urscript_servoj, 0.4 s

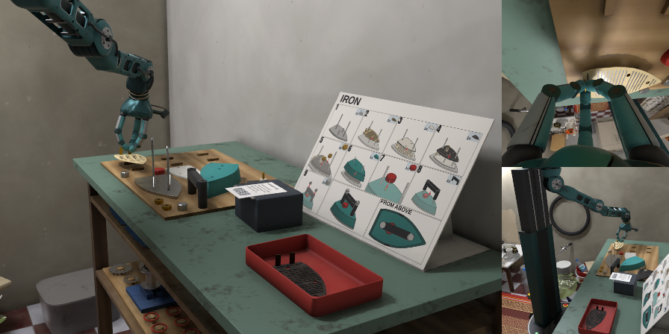R joints -58 53 24 18 -54 161, 329 487 53, -23 -17 -96, -26 -94 23, 0, tips 0 -7 152, 6 3 152, -10 6 151. Torso joints 725. Base. Camera 238 -1181 440, 26 93 -26, 96 -27 1
servoj([-1.0196, 0.9231, 0.4176, 0.3153, -0.9430, 2.8077])
rq_move(254)
set_thumb([0.000, -0.007, 0.152])
set_index([0.006, 0.003, 0.152])
set_middle([-0.010, 0.006, 0.151])
set_torso([0.725])
set_base([0.000, 0.000, 0.0000])

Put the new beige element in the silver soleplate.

servoj([-1.0192, 0.8552, 0.6711, 0.2822, -1.1219, 2.8707])
rq_move(226)
set_thumb([0.000, 0.013, 0.138])
set_index([-0.019, -0.013, 0.131])
set_middle([0.013, -0.008, 0.135])
set_base([0.000, 0.000, -0.0003])
